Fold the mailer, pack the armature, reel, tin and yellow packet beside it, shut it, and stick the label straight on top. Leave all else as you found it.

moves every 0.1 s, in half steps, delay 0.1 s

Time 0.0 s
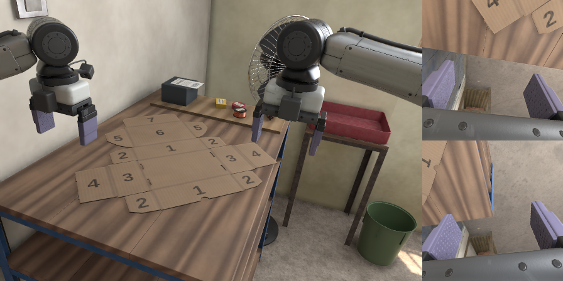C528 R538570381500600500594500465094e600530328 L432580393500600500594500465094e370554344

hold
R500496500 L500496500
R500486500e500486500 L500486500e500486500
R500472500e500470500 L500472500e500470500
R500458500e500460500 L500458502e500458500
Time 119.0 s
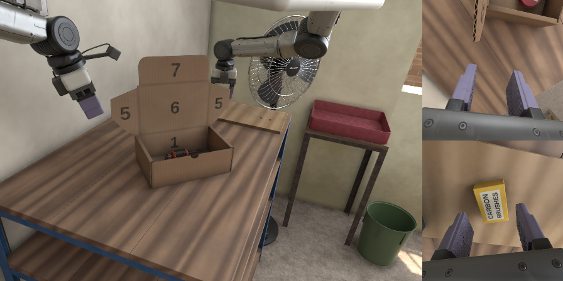C528 R518612550500600500600500500059e579540502 L435580426531594515543500410042e395504349

R500528502
R500512502
hold
hold
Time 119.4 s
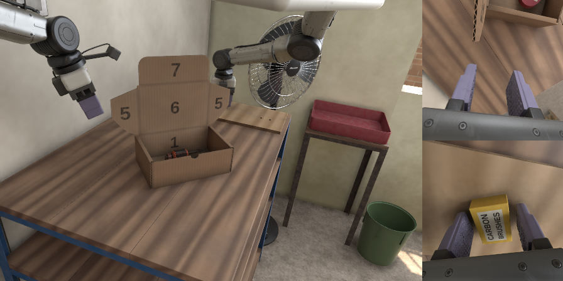C528 R518619550500600500600500500059e575542500 L435580426531594515543500410042e395504349

R500500498500500500497
R500500500500500500496
R500500500
hold
R500500500500500500497
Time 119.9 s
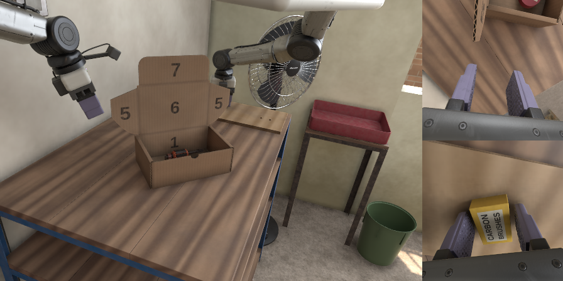C528 R518619550500600500600500500055e575542500 L435580426531594515543500410042e395504349

hold
R500500500500500500497
hold
R500500500500500500497
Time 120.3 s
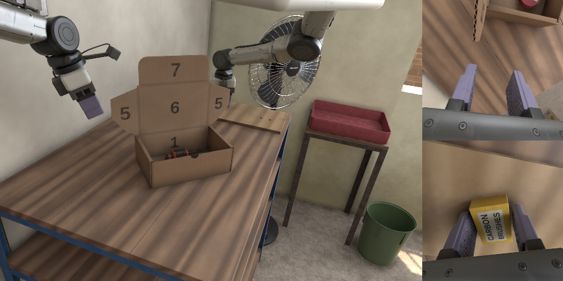C528 R518619550500600500600500500050e575542500 L435580426531594515543500410042e395504349

hold
R500500500500500500497
hold
R500500500500500500497
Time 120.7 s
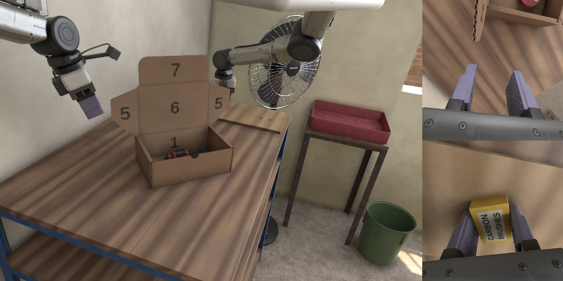C528 R518619550500600500600500500044e575542500 L435580426531594515543500410042e395504349

hold
R500500500500500500497
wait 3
R500488500
R500472500
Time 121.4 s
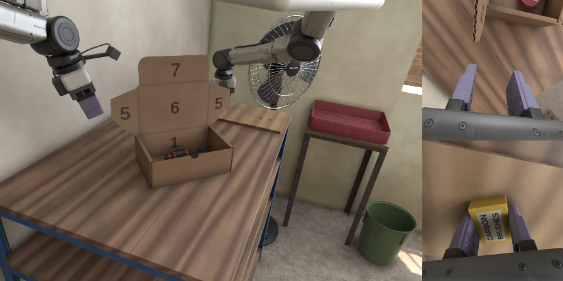C528 R518619550500600500600500500039e575542500 L435580426531594515543500410042e395504349

R500454498
R504440491500498500500
R510436471500496500500
R515442446500496500500
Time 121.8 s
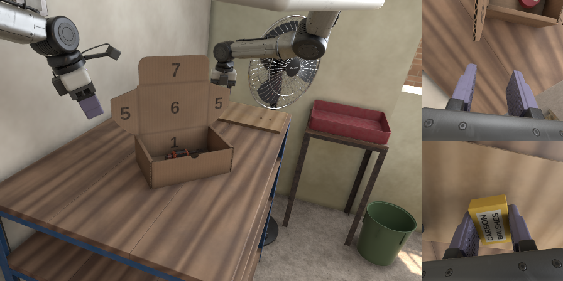C528 R518610549499600500600501501039e580540502 L435580426531594515543500410042e395504349

R521460417498494500500e570492488
R528476395498492500500
R533486380500490500500
R534492372500490500500
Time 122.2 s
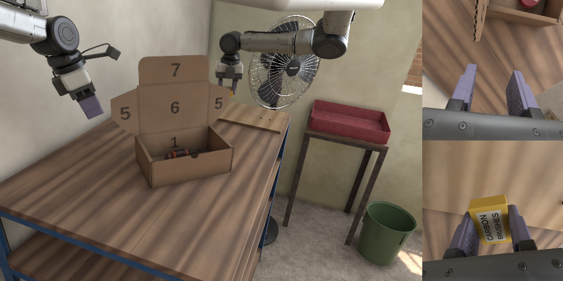C528 R522601533500600500600500505039e595539499 L435580426531594515543500410042e395504349

R535494370498490500500
R534494372498488500500
R535492370498488500500
R532492372498490500500
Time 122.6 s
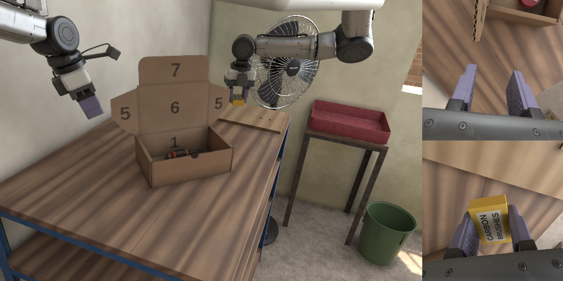C528 R530599506500600500599500514039e609538491 L435580426531594515543500410042e395504349

R532492372500490500500
R532492374500490500500
R521494380498490500500e516512460
R501494388498490500500
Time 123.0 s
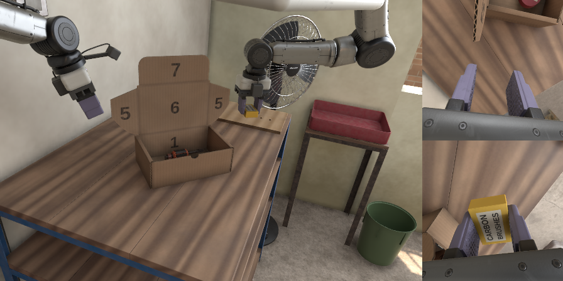C528 R537597478500600501598500521039e618539482 L435580426531594515543500410042e395504349

R470496400500490500500
R443498411500490500500
R413500425500488500500
R395500435498488500500
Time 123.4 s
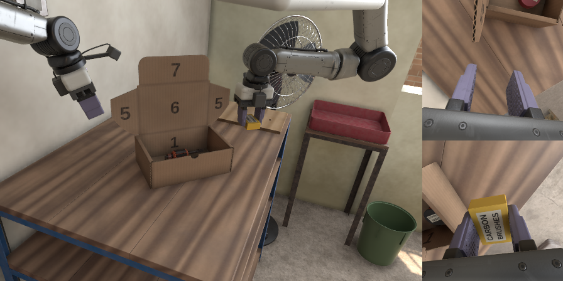C528 R532596456500600500596500529039e612548472 L435580426531594515543500410042e395504349

R384500439498490500500e375556462
R384500437500490500500e373544464
R384500437500490500500e374534460
R386500440500490500500e378524459
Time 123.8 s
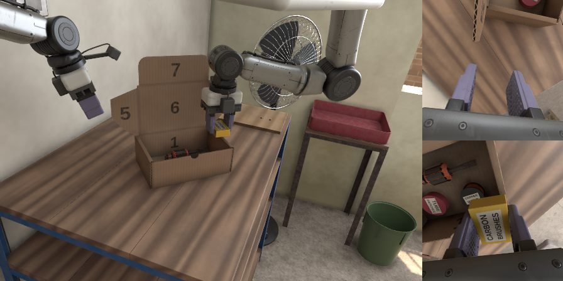C528 R508596443500600500593500536039e586560463 L435580426531594515543500410042e395504349

R397500446500490500500e391512463
R414500454500492502500e408504469
R439500467500494502500
R462500478
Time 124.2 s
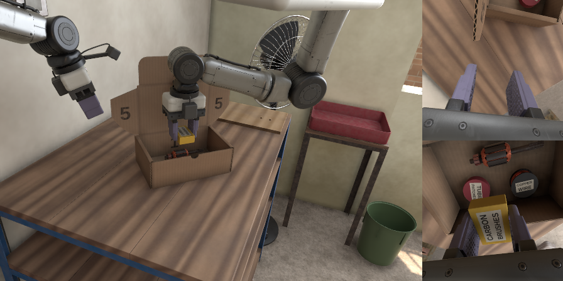C528 R486596431500600500590500543039e563564455 L435580426531594515543500410042e395504349

R482500490500498500500
hold
R500500500
hold
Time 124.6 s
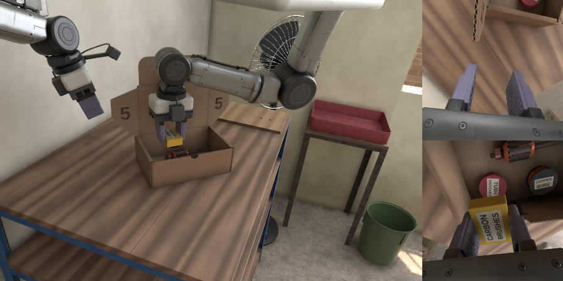C528 R480596428500600500590500545039e557564453 L435580426531594515543500410042e395504349

R500502500
R500516500
R502534500
R502556500
R500570500
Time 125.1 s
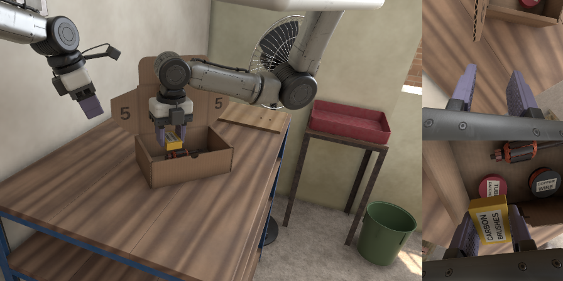C528 R480600428500600500590500544039e558564452 L435580426531594515543500410042e395504349

R500568500
R500558500
R500540500
R500522500500500500511
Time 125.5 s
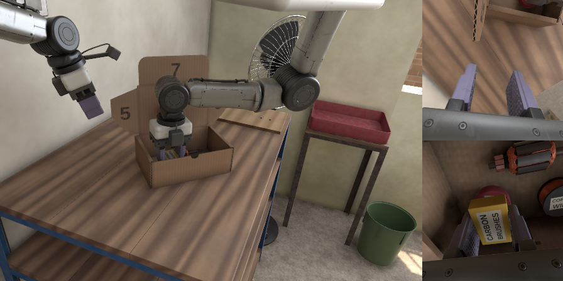C528 R480614428500600500590500544039e559564451 L435580426531594515543500410042e395504349

R500510500
hold
hold
hold
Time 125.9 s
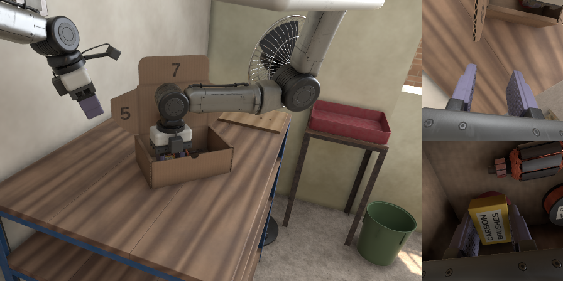C528 R480617428500600500590500544039e559564450 L435580426531594515543500410042e395504349

hold
hold
hold
R500486500e500498510
R500470500
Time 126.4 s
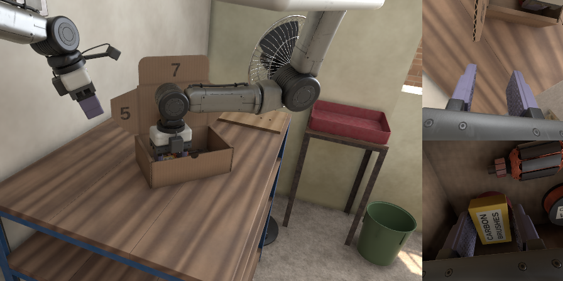C528 R480617428500600500590500544050e559564450 L435580426531594515543500410042e395504349

R504448503500498500500
R509432504500496500492
R526424512500490500500
R547426520500482500500
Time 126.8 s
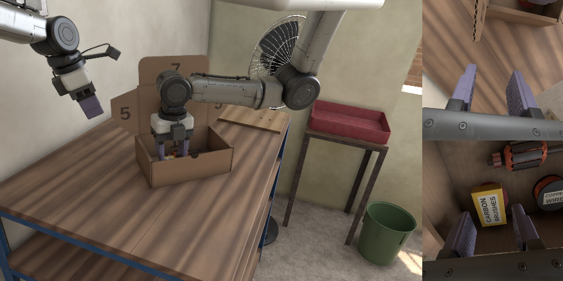C528 R481607428500600500589500546050e559564453 L435580426531594515543500410042e395504349

R577438530500474500500
R599450537500464500500e578484569
R608460543500458500500e587474581
R604466548502454502500e591464584
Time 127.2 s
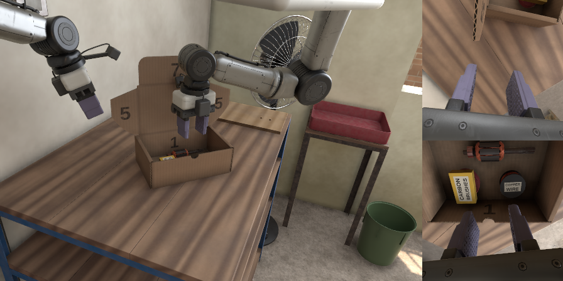C528 R496593434499600500579501562042e572562463 L435580426531594515543500410042e395504349

R592470551503448507500e588452588
R574476558502442511500
R555482562503436515500
R540484565502432519500 L500500502
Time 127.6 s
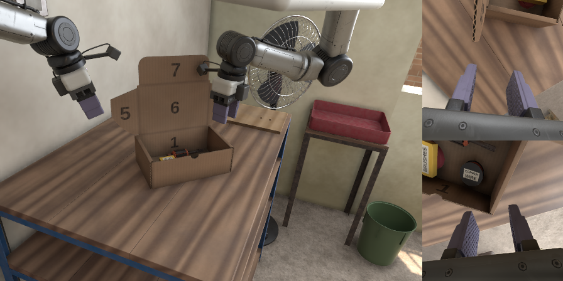C528 R516586445494600500550503587042e590552482 L435580426531594515543500410042e395504349

R533486566501428523500 L501500506
R531486568501428523500 L502500511
R529486569503430523500 L501500515
R521486568502436521500 L501500516
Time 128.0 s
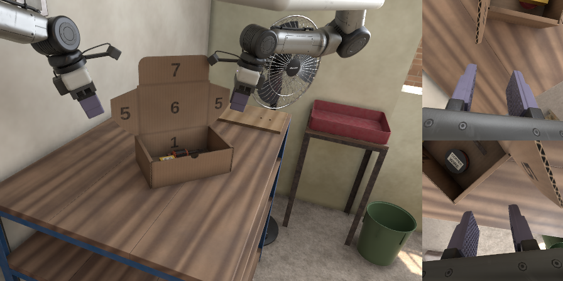C528 R524583459479598495499505600042e606533499 L435580427531594515543500410042e395504350

R511488564503448517500 L501500516500498500500
R500492557502462513500 L503500517
R493496544500476508500 L502500513
R489498532499488504500 L502498513
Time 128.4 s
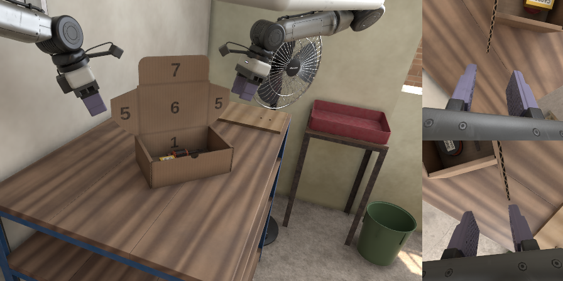C528 R527581473470595486460501592042e614516508 L436580431531594515544500410042e395505353

R490500516500496502500
L500500502
hold
hold
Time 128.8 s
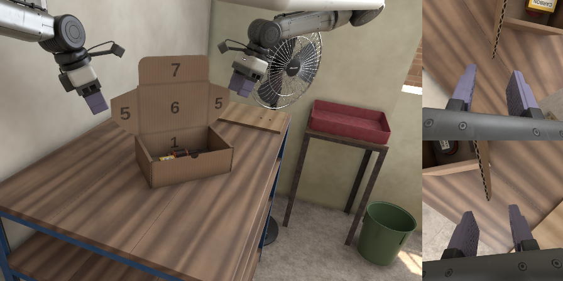C528 R525580477469594484455500589042e613514510 L436580433531594515544500410042e395506355

R493500496 L507500506
R486500491 L516500510
R473500484 L529500516e501506525
R461500480 L541500521e503508535
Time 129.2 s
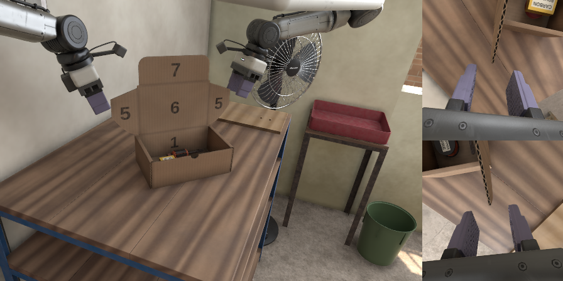C528 R523580476469594484455500589042e612516509 L437580434531594515544500410042e395506356

R453498478 L546500526
R457498479500502500500 L544500523
R469500481 L535500517
R480500488500500500460 L522498511500500500460
